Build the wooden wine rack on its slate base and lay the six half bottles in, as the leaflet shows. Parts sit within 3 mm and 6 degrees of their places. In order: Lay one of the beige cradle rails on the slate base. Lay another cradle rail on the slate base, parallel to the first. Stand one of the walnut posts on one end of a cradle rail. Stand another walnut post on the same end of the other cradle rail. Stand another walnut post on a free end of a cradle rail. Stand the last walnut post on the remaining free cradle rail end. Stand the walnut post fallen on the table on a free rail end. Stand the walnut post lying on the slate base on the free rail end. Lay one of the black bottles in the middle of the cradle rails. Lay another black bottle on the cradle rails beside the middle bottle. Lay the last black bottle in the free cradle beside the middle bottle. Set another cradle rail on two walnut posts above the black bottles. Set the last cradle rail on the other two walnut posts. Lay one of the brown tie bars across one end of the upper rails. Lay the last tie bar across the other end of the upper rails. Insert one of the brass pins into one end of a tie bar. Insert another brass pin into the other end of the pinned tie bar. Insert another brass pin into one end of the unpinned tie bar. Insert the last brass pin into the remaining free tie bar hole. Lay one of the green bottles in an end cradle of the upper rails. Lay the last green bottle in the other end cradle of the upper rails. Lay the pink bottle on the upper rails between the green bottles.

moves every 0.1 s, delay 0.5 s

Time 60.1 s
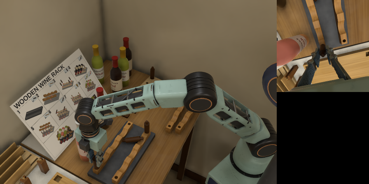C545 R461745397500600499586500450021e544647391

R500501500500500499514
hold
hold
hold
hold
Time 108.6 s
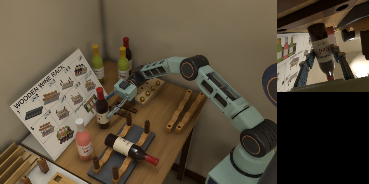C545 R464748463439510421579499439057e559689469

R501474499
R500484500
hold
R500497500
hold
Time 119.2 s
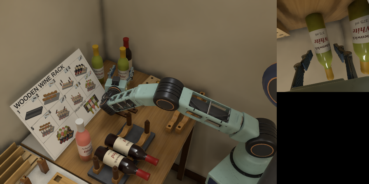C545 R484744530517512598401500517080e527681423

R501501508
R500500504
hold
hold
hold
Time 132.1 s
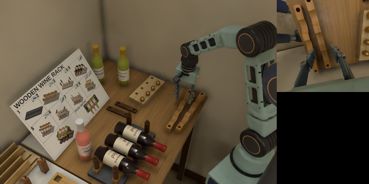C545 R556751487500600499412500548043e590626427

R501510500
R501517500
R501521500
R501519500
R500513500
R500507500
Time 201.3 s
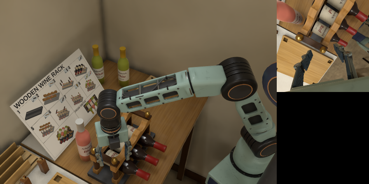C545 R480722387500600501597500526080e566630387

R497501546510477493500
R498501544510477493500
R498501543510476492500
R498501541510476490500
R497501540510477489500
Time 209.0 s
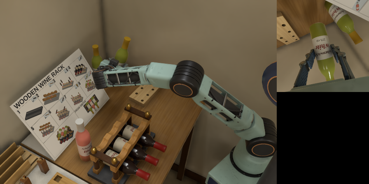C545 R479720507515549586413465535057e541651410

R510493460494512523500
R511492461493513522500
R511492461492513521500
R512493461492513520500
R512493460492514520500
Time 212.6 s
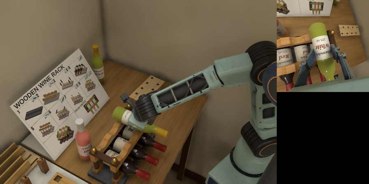C545 R499727431486584552545459579057e584622393

hold
R500500500500500500512
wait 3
R501499499
R501496496
R502491493
R503486490
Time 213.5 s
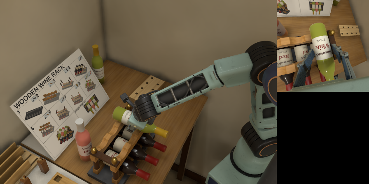C545 R499727431486584552545459579069e584622393

R501483490499501500500
R495482492497504500500
R486483497494508500500
R475487504490513501500
R467491510487517501500
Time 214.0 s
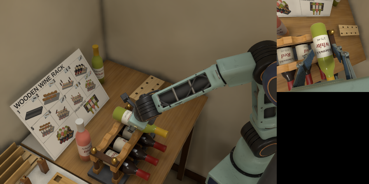C545 R499723428486584552545459579069e587621393

R465494514485519501500
R466495517484521502500
R471495521484521503500
R476495526484521504500
R482497529485520504500
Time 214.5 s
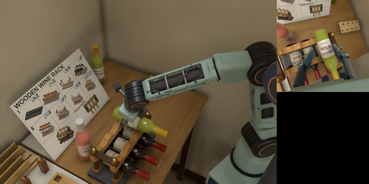C545 R490715428494591541560470574069e578624394

R486497530485521505500
R489498530484521505500
R493497530485521506500
R495498531485522506500
R496498530485521507500
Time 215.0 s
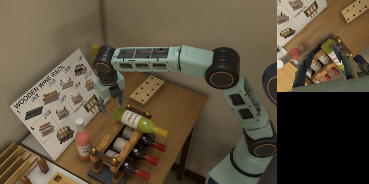C545 R475712440501599512586493550069e557635404

R497499530485521507500
R498498530485521507500
R499498531485522508500
R499498530486522508500
R500498530486522509500
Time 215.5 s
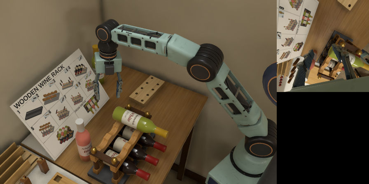C545 R471711457490598484599512510069e552643422

R500499530486521510500
R501499530487521510500
R500498531487522510500
R500497532487522510500
R500498533488521511500
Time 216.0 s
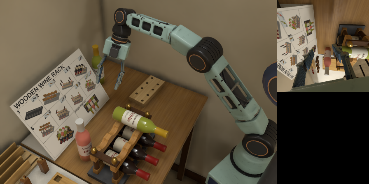C545 R470710475463586465589522460069e557646436

R500498533488521512500
R501498534488522512500
R501497535489522512500
R500497536490521512500e510499506
R500497537490521513500e508501507
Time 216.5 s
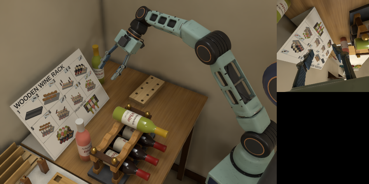C545 R470709491437569466564523427069e565646445

R501498538490521513500
R502499541491521513500
R501501540492519512500
R501506535493516510500
R501508528495512508500
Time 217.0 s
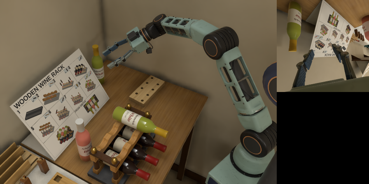C545 R470707510413546484525514404069e572645449

R501509516497508506500
R500507507499505503500
hold
R500501500
hold
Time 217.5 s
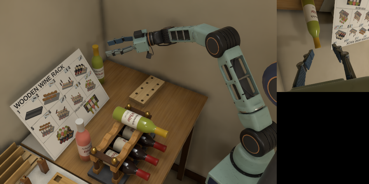C545 R470709531404527509491500400069e575649456

hold
R499506500500500500511
R497515500
R495529501
R493541502
R491552502
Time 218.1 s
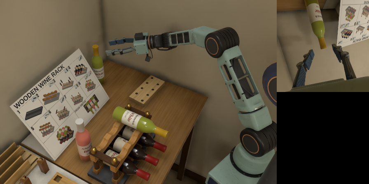C545 R471711532404524513486499401069e575650457

R488556502500501501500e485535517
R485549502e484535514
R482537502500500500500e486530509
R479522502
R477510503
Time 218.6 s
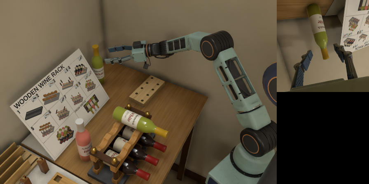C545 R467729533404524513487499401080e571660463

R482504503
R489503502
R495501501
hold
hold
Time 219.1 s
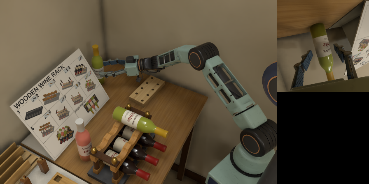C545 R456747535404524513486498401080e564676468

hold
R500500500500500500466
hold
hold
hold
hold
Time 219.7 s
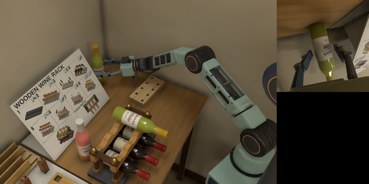C545 R454747535404524513486498401080e562678468

hold
R500499500
R500495500
R500489500
R500477499
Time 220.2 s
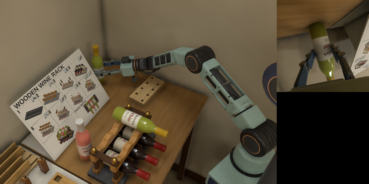C545 R454747535404524513486498401057e562678468

R500466499
R501463500
R501466500
R500474500
R500484499
R500492500
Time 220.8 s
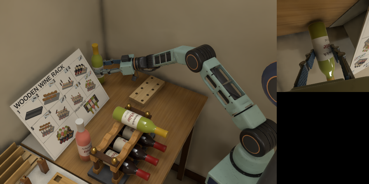C545 R454741535404525513486498401057e563673466

hold
hold
hold
hold
hold
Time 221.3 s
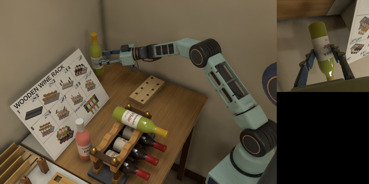C545 R454729535404524513486498401057e565666463

R501497499
hold
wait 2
R501492499501499500500
R501485498503497499500
R502473492506494498500
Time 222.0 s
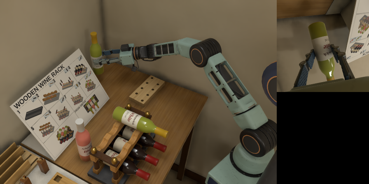C545 R454728535404524513486498401057e565666463

R504466485508492497500
R506464472511489495500e502473481
R508467461514486493500
R509475454515484493500
R510483451516483494500
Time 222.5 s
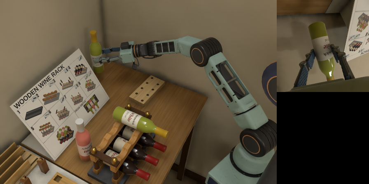C545 R454723534404526510491503400057e565663462

R510490451516482494500
R510493451516482494500
R510496452517481494500
R510498453518480495500
R510500455517480496500
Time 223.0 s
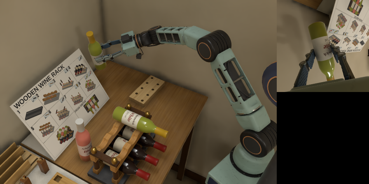C545 R459709513408538493519529406057e568648450

R510500455517481496500
R509499455517481496500
R509498455517480497500
R509499456517480497500
R510499456517479498500
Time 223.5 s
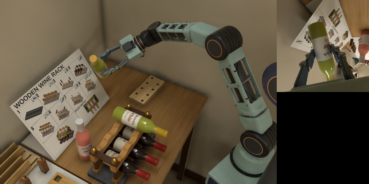C545 R464707487418552477552552433057e572638438

R509498456516480498500
R509498456516480498500
R509498456516480499500
R510498456516480500500
R510498455516480500500
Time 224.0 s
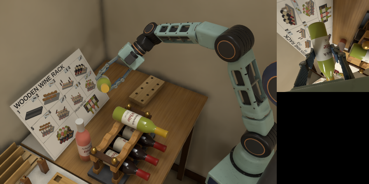C545 R470707460433568468574565482057e576630426

R510498453516480499500
R510500453515480500500
R510502452514480500500
R511506451513481500500
R510510451513482500500
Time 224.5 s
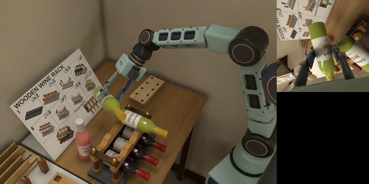C545 R474707438446578469574562527057e583624414

R509516459511485500500
R506519470508488500500
R504517484505492501500
R502512494503495501500
R501505498
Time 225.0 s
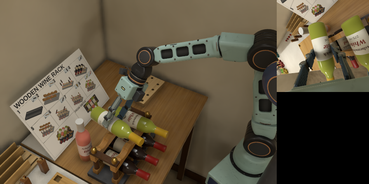C545 R480711411456586475556548567057e590621404

hold
R501498500
hold
hold
R501501500500500499500
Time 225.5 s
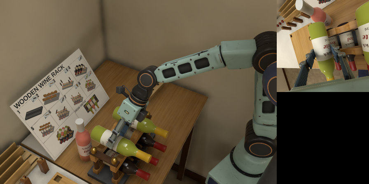C545 R482720403459588478545541579057e589621403

R501504500
R500507500499500499500
R501507500
R501507500
R501506500
R501505500
R501504500
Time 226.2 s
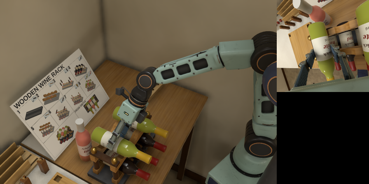C545 R482721402460589477546541579057e587621404

R501502500
R501501500
hold
hold
R500498500500500500500
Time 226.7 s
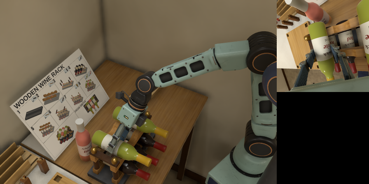C545 R482726402460589477546541579057e586622404

hold
hold
hold
R500500500500500500512
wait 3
R502499501
R504495502
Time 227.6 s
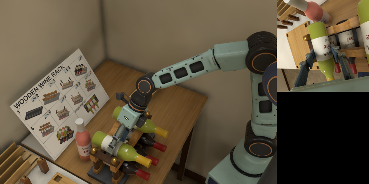C545 R482726402460589477546541579057e586622404

R506489503
R508484505
R507480507499502499500
R503479512495505496500
R496479518490508494500
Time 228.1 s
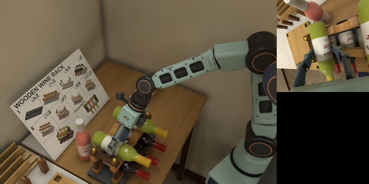C545 R482726402460589477546541579069e587622404

R487481526486511491500
R482482530483514490500
R480485531481515489500
R480487530480515489500
R479488529479515489500
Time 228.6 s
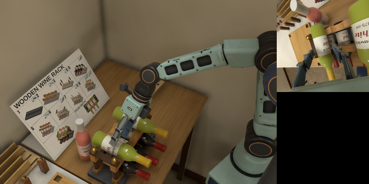C545 R485716407462589475551543574069e589621404

R479490529478515489500
R478493529478514489500
R478499528478514490500
R479508527477513490500
R482516524477512490500
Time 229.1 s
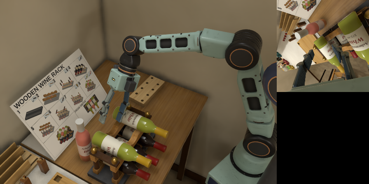C545 R475707423470584454577550541069e571630419

R484526521476512490500
R488532515476511491500
R491538511475510492500
R494541507475508493500
R496545504476507493500
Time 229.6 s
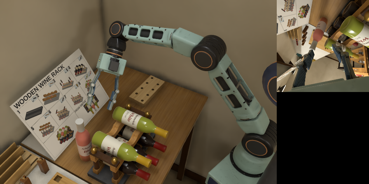C545 R464706438472566430592539500069e553651439

R498547502478506494500
R499543501481504495500
R500536500486502497500
R500524500492501499500
R500513499496501499500
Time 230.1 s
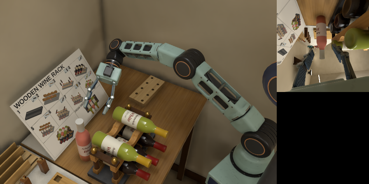C545 R458725445467534412594515470069e547679456

R500506500
hold
R500500500500500500500
hold
R500500498
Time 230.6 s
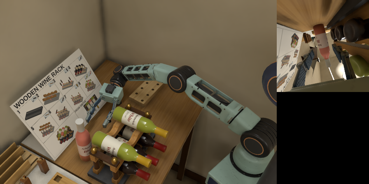C545 R458744446463511408593499463069e546699461

R498500494
R494501487
R490502477
R487502469499500501500
R485502463e490487485
R486503465e490487484
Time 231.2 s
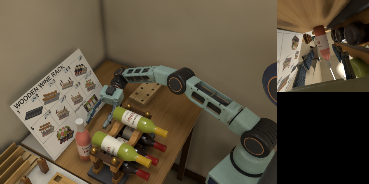C545 R458745445463510408593499463069e545699460

R489502471
R492502480
R495502488
R497500493
hold
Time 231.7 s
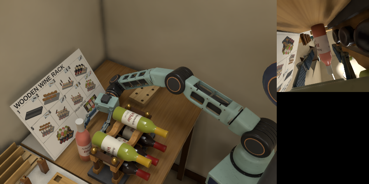C545 R451746428463509407593499463069e541693454

R500500499
hold
R500500500
hold
hold
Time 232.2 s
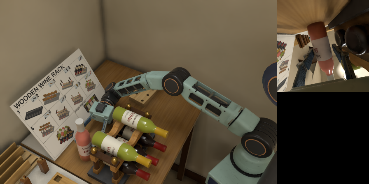C545 R448747421463509407593499463069e539692452

R500501500
hold
hold
hold
R499500500500500500477
hold
R500500500
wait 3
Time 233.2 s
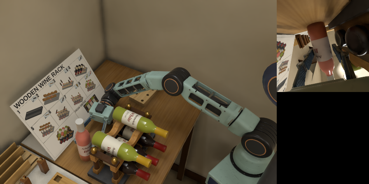C545 R448747421463509407593499463069e539692452

R500498501
R500494501
R500486500
R500474500
R501466499
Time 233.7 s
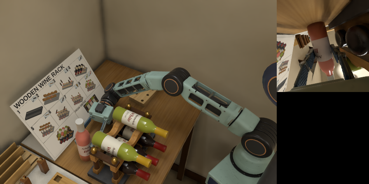C545 R448747421463509407593499463057e539692452

R501464500
R501468500
R500478500
R500487500
hold
hold
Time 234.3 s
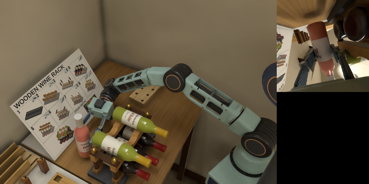C545 R448736421463510408593499463057e541683451

hold
R501493500501499501500
R501487500504498501500
R501479500509496501500
R502472500514493501500
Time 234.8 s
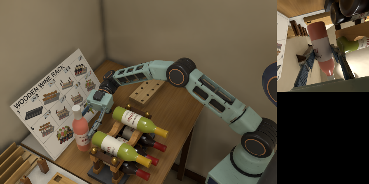C545 R448728421463510407593499463057e542679450

R504466500518490501500
R507464501521488502500
R513468500522487504500
R519473499521486505500
R524479498521486505500
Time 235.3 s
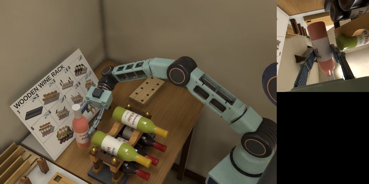C545 R448722421468519407595503468057e542674447

R527485498521486506500
R529487497521484506500
R529488497521484506500
R528490497521484506500
R529492497520483507500
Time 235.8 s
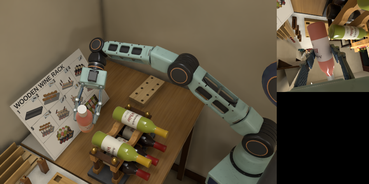C545 R455706421487556418598517496057e543662436

R529494497520483507500
R529496496519483506500
R528502496519482506500
R526510497519482507500
R522518498518482507500
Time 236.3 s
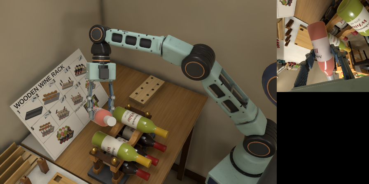C545 R471701420499584446591523534057e554641421

R517524498517483506500
R510526499515485505500
R505524499512488504500
R502517500508492503500
R501509500504495502500
